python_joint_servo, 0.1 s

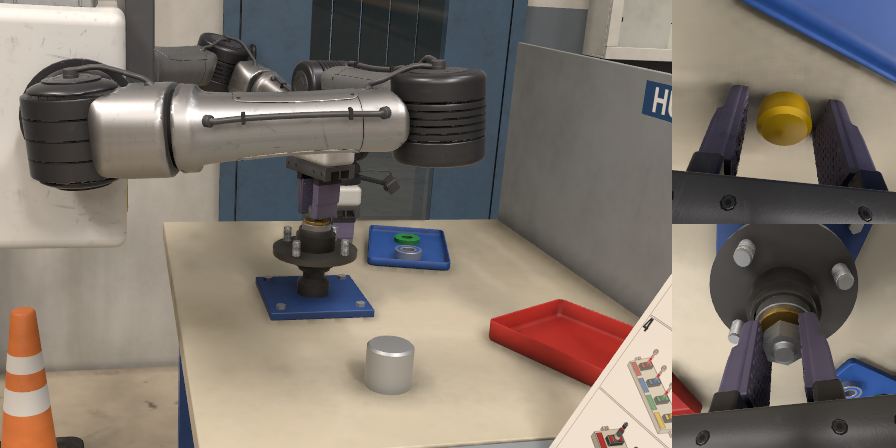R joints 96 14 -92 119 95 -87 -100, 356 26 144, 0 0 -100, -41 91 0, 23. L joints 90 58 -109 114 82 -73 57, 457 296 13, 0 0 -100, 0 -100 0, 48. Torso joints 288. Base. Camera 89 -1163 471, 23 93 -28, 97 -23 6
right.servo_j([1.668, 0.248, -1.602, 2.079, 1.652, -1.519, -1.741])
right.gripper.move(0.023)
left.servo_j([1.575, 1.018, -1.905, 1.988, 1.434, -1.268, 0.991])
left.gripper.move(0.048)
torso.move(0.288)
base.move(0.000, 0.000, 0.000)

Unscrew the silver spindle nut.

right.servo_j([1.663, 0.248, -1.593, 2.079, 1.650, -1.529, -2.252])
right.gripper.move(0.000)
left.servo_j([1.577, 1.019, -1.904, 1.990, 1.436, -1.271, 0.990])
torso.move(0.287)
